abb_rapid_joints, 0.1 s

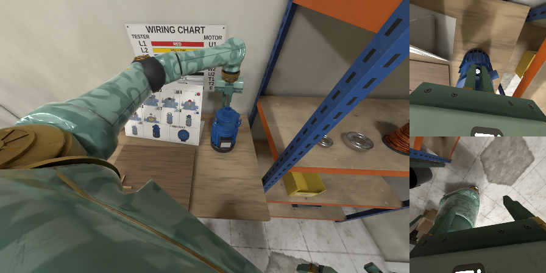R joints -10 43 -19 127 69 -114 81, 258 -288 -13, 0 -1 -100, -12 -99 1, 110. L joints 89 34 -81 66 120 -113 97, 592 269 211, 0 0 -100, 48 -87 0, 10. Torso joints 361. Base. Head 36 50. Camera 120 45 593, 52 38 -77, 59 -81 0
T_ROB_R: MoveAbsJ [-10.4,42.8,-18.7,127.1,69.1,-113.8,81.1], vmax, fine, tool0;
T_ROB_R: g_MoveTo 110.0;
T_ROB_L: MoveAbsJ [89.1,34.1,-81.1,65.6,119.8,-112.9,97.0], vmax, fine, tool0;
T_ROB_L: g_MoveTo 10.2;
Set_torso [360.7];
Set_base [0.0,0.0,0.0];
Set_head [36.1,50.0];

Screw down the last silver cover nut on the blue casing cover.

T_ROB_L: MoveAbsJ [87.4,33.5,-78.0,65.5,118.6,-114.9,77.8], vmax, fine, tool0;
T_ROB_L: g_MoveTo 0.1;
Set_base [0.0,0.1,0.0];
